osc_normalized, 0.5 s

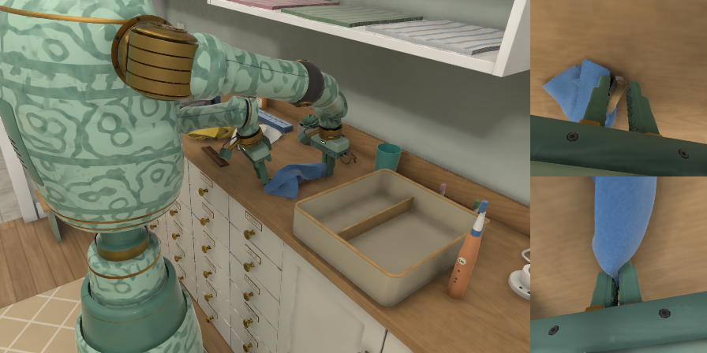R 595 -98 14, 9 0 -100, 0 100 0, 4. L 394 -42 32, 30 -5 -95, 18 98 1, 21. Base. Camera -200 -851 600, 52 70 -49, 81 -58 3

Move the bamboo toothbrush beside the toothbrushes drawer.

[0.000, 0.000, 0.000, 0.000, 0.000, 0.000, 0.93, 0.001, 0.001, -0.016, 0.000, 0.000, 0.000, 0.62, 0.000, 0.000, 0.000]
